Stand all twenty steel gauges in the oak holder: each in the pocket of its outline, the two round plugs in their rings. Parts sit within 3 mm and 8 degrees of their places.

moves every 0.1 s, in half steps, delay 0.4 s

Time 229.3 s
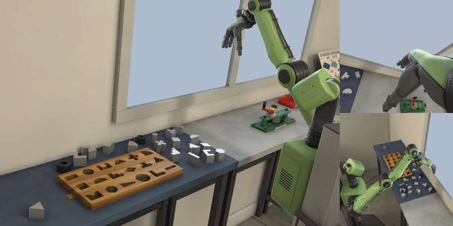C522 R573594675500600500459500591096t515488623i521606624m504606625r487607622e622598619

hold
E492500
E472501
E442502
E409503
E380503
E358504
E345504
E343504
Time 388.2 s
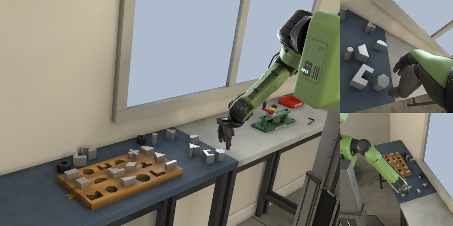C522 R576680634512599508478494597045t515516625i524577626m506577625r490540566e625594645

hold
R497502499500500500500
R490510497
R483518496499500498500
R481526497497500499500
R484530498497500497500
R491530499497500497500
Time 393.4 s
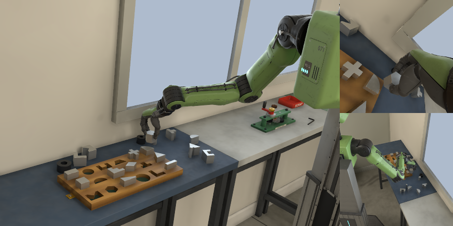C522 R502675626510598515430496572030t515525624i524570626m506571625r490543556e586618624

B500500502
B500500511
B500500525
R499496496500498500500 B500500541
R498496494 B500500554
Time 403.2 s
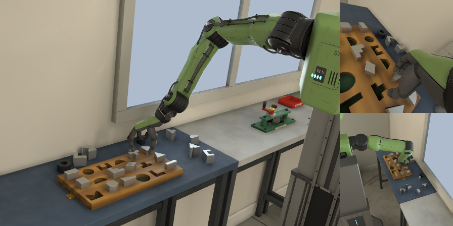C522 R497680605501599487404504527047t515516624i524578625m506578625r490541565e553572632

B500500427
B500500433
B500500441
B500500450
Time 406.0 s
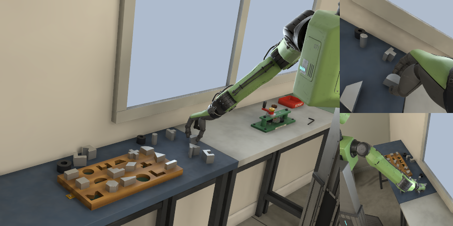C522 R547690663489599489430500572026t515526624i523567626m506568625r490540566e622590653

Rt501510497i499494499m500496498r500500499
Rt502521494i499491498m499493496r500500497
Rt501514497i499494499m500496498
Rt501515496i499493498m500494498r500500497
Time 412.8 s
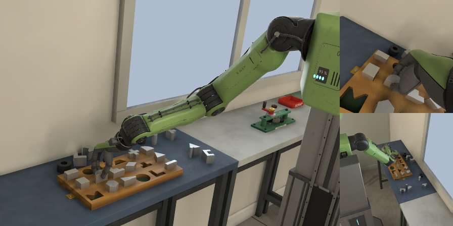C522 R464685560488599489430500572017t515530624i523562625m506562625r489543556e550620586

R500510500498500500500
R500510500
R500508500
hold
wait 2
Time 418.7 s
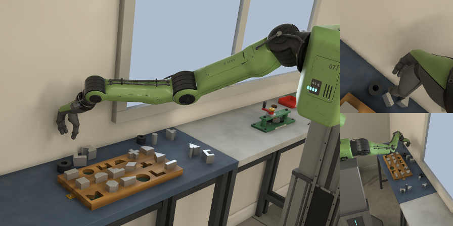C522 R432664582499600506421496562033t515522624i523570625m507571625r490540566e526609577

R500544500e500544500
R500538500e500542502
R500524498e500534502
hold
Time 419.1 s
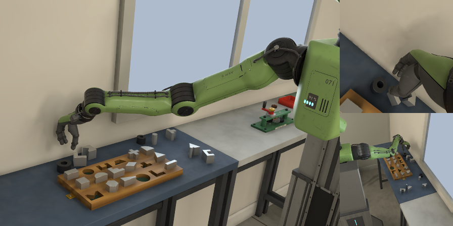C522 R432675582499600506421496562033t515522624i523570625m507571625r490540566e526622577

hold
hold
hold
Rt500499500i501502500m500502500
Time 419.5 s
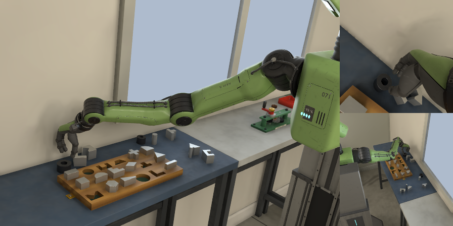C522 R432680582499600506421495562033t515522624i523570625m507571625r490540566e526629577

Rt500490500i501511500m500510500
R500500500t500488500i500513500m500513500
Ri500510500m500510500
hold
hold
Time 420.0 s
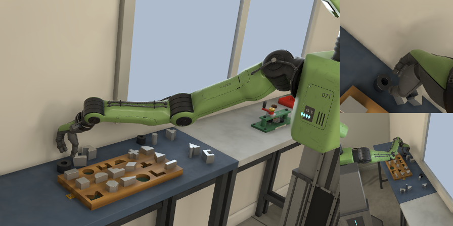C522 R432680582499600506421495562034t515522624i524571625m507572625r490540566e526628577

hold
hold
hold
hold
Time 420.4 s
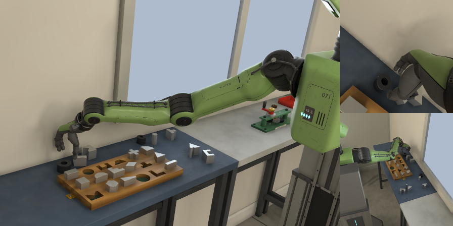C522 R432680582499600506421496562058t515510624i524583625m507583626r490540566e526628577

hold
R498506498500498498500
R494516496498496498500
R490526492496496498500
R488534490494496498500
R490536492494496500500
R496534496494498502500
R500526500
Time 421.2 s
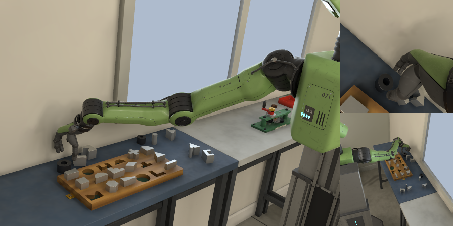C522 R431683581501600505420498560058t515510624i524583625m507583626r490540566e524627575

R502518500498498500500
R500512500
R500504500
hold
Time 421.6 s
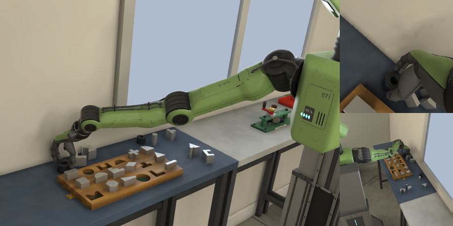C522 R430690580500600501419500559058t515510624i524583625m507583626r490540566e522625571

hold
Rt500503500i500498500m500498500
Rt500506500i500495500m500495500
Rt500506500m500495500
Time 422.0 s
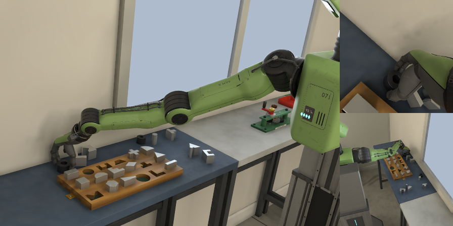C522 R430692580501600500418500558058t515510624i524583625m507583626r490540566e522624570

Rt500505500i500495500m500495500
Rt500504500i500495500m500495500
Rt500499500i500495500m500494500
Rt500506499i500497499m500497499
Rt501518497i499493499m499493498r500500497
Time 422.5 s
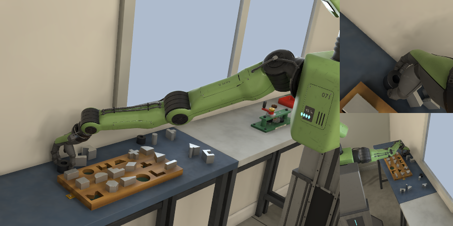C522 R430692580500600500418500558047t515516624i524578626m507578626r490540566e522624570

Rt502530493i499489498m499489496
Rt502529493i498488498m499488496r500500497
Rt502529492i498485497m500485495r500500497
Ri498484497
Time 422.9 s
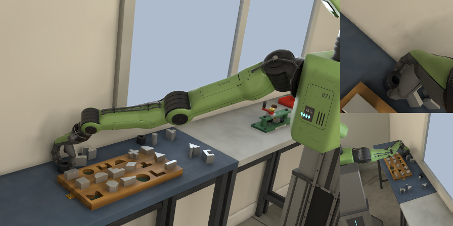C522 R430692580501600500418500558044t515516624i524576625m506576625r490540565e522624570

Rm500485496r500500497
Rr500501497
hold
Rr500501497
hold
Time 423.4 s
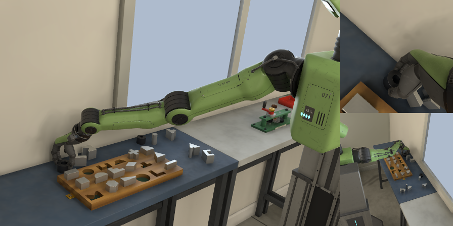C522 R430692580500600500418500558042t515518624i524576625m506576625r490540561e522625570

hold
R500494500r500501499
R500482500e500484500
R500466500e500468500
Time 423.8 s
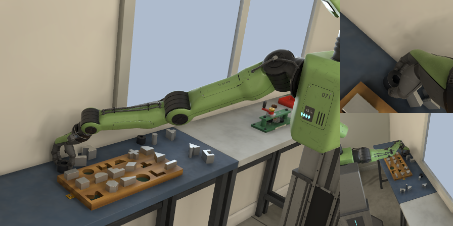C522 R430692580500600500418500558042t515518624i524576625m506575625r490542557e522625570

R500450498e502458502
R502442498e502460504
R502444500e502458504
R502450502e500456502
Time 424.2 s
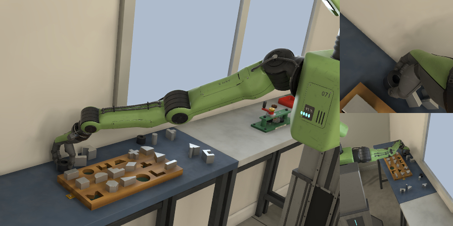C522 R430689580501600500418500558042t515518624i524576625m506576625r490543556e522621570

R502452500e500456500
R502450500e500456500
R502448500e500454500
R502450500e500454500
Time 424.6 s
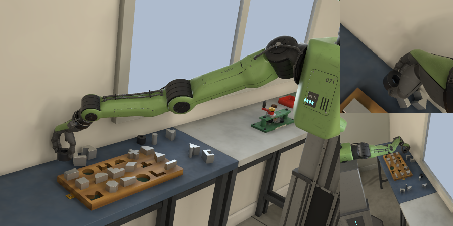C522 R430678580500600501419500558042t515518624i524576625m506576625r490543556e522612571

R500452500e500454500
R502458500e500454498
R502468498e498460496
R502484498
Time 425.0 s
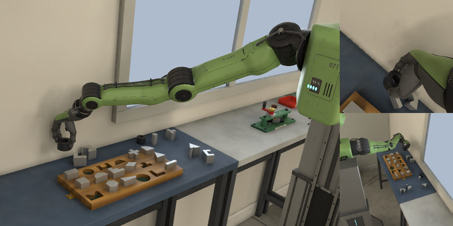C522 R430669580501600501419500558042t515518624i524576625m506576625r490543556e522605571

hold
hold
hold
hold
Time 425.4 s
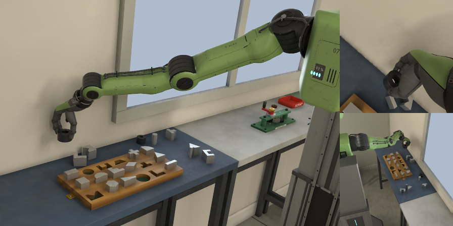C522 R430661580501600500419500558042t515518624i524576625m506576625r490543556e522594570

R508502496502500502500
R516512492502498502500
R532524487504496502500
R544528483506494502500
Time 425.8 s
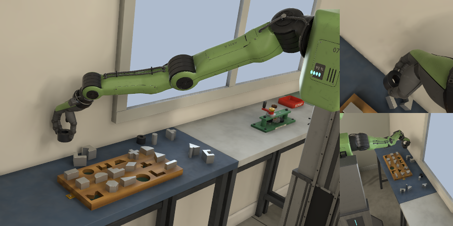C522 R430662580501600500418500558042t515518624i524576625m506576625r490543556e522595570

R560532481506494502500
R572530480506492504500
R584528480504490504500
R590526482502490502500
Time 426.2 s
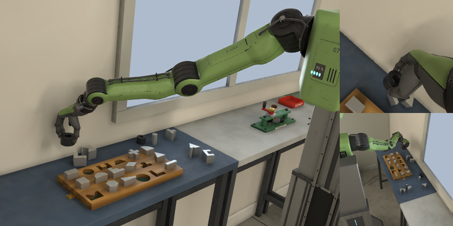C522 R436666578499600504417497556042t515518624i524576625m506576625r490543556e529603575

R594522482502490502500
R598518484500488502500
R600512486498488500500
R600510488498488500500
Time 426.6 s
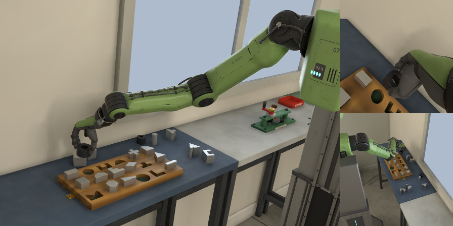C522 R453673575496600507414493550042t515518624i524576625m506575625r490543556e544614587

R600506488496488498500
R600504490496488498500
R594502492496490496500
R584500494496490496500
